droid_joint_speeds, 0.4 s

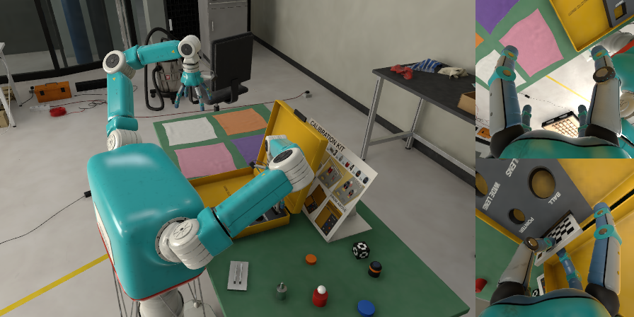R joints 116 31 -104 84 120 -68 76, 479 -40 97, 0 1 -100, 98 -18 0, 2, tips 0 -8 122, 75 0 122, 0 8 122, -75 0 122. L joints 156 85 -118 104 -47 103 -48, 351 333 358, 0 0 -100, 0 -100 0, 126, tips 0 73 123, 73 0 123, 0 -73 123, -73 0 123. Torso joints 341. Base. Camera -165 -861 952, 43 71 -56, 86 -52 -1

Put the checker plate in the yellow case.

[-0.02, -0.01, -0.01, 0.00, -0.01, 0.02, 0.02, 1.00, 0.000, 0.000, 0.000, 0.000, 0.000, 0.000, 0.000, 0.000, 0.000, 0.000, 0.000, 0.000, 0.00, 0.00, 0.00, 0.00, 0.00, 0.00, 0.00, 0.00, 0.000, 0.000, 0.000, 0.000, 0.000, 0.000, 0.000, 0.000, 0.000, 0.000, 0.000, 0.000, 0.000, 0.000, 0.000, -0.002]
